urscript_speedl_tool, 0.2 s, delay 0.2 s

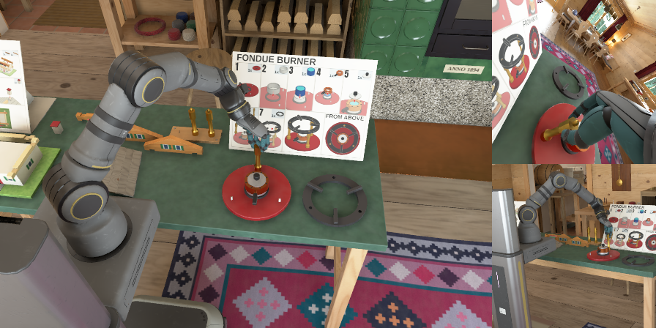R 12 827 816, 0 100 1, 79 0 -62, 9, tips 11 24 104, 13 53 105, 5 38 53. Base. Camera 936, -2 74 67, 100 3 0

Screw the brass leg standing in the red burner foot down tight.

speedl(in_tool([0.000, -0.001, -0.004, -0.02, 0.00, 1.43]), a=5)
rq_move(255)
set_thumb([0.000, 0.000, 0.000])
set_index([0.000, 0.000, 0.000])
set_middle([0.000, 0.000, 0.000])
set_base([0.000, 0.000, 0.00])
